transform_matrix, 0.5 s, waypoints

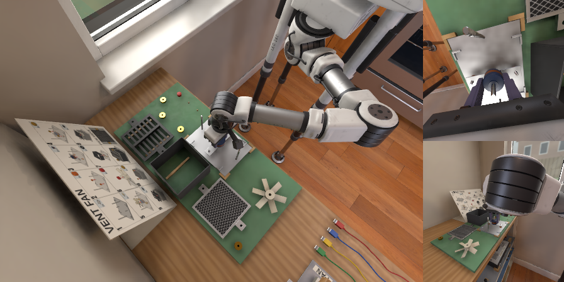R 638 -2 880, 0 -2 -100, 100 2 0, 41. Base. Camera 896 201 1625, -29 -27 -92, -71 70 2
matrix: -0.019 1.000 0.000 0.638 1.000 0.019 -0.016 -0.002 -0.016 0.000 -1.000 0.880; gripper: 0.041
base: 0.000 0.000 0.000

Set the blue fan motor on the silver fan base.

matrix: -0.019 1.000 0.001 0.638 1.000 0.019 -0.016 -0.002 -0.016 0.001 -1.000 0.876; gripper: 0.056
